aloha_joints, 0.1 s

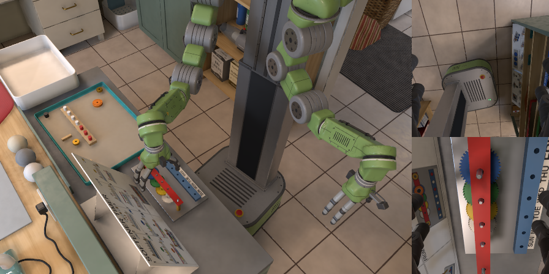R joints -25 24 29 58 123 143 -22, 559 24 91, 1 0 -100, -99 16 -1, 122, tips 19 -68 147, 18 70 147, -18 69 147, -18 -69 147. L joints 65 -23 84 53 117 151 -145, 245 556 125, 0 0 -100, 96 -29 0, 126, tips 18 74 147, 18 -74 147, -18 -74 147, -18 74 147. Torso joints 785. Base. Camera 975 592 1135, -48 -42 -77, -68 74 2
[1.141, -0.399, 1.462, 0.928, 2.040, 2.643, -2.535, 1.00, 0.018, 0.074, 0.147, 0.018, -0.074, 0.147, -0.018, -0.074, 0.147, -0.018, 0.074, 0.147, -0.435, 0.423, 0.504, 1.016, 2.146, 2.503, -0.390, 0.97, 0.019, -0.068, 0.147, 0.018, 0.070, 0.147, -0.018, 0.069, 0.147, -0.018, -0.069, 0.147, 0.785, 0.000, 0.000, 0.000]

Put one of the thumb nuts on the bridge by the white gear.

[1.141, -0.403, 1.465, 0.930, 2.040, 2.644, -2.536, 1.00, 0.018, 0.074, 0.147, 0.018, -0.074, 0.147, -0.018, -0.074, 0.147, -0.018, 0.074, 0.147, -0.364, 0.343, 0.594, 1.036, 2.105, 2.575, -0.511, 0.82, 0.019, -0.059, 0.147, 0.018, 0.058, 0.146, -0.018, 0.058, 0.147, -0.018, -0.058, 0.146, 0.785, 0.000, 0.000, 0.000]
